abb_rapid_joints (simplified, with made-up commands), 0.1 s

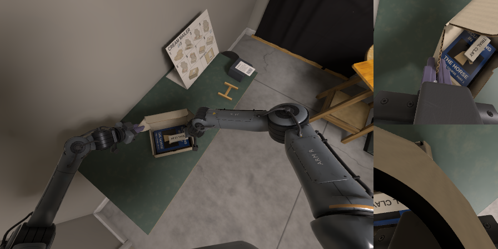R joints 67 17 -111 77 -47 -24 141, 492 -74 47, 22 6 -97, 9 -100 -4, 24. L joints 13 39 -23 100 -53 -25 42, 516 183 175, 45 -51 -73, -76 -65 -3, 6. Torso joints 756. Base. Head -8 68. Camera 216 -8 884, 37 -5 -93, -14 -99 0
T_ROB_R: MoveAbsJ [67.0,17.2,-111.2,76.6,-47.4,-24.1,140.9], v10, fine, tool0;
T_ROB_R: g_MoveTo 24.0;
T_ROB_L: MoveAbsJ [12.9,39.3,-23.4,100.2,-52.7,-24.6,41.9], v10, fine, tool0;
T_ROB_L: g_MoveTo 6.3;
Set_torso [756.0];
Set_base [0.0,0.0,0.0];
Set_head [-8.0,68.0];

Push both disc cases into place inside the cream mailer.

T_ROB_R: MoveAbsJ [66.2,16.6,-111.4,74.8,-46.4,-23.8,139.8], v80, fine, tool0;
T_ROB_L: MoveAbsJ [13.1,39.3,-23.4,100.1,-53.0,-24.6,42.0], v10, fine, tool0;
T_ROB_L: g_MoveTo 0.0;
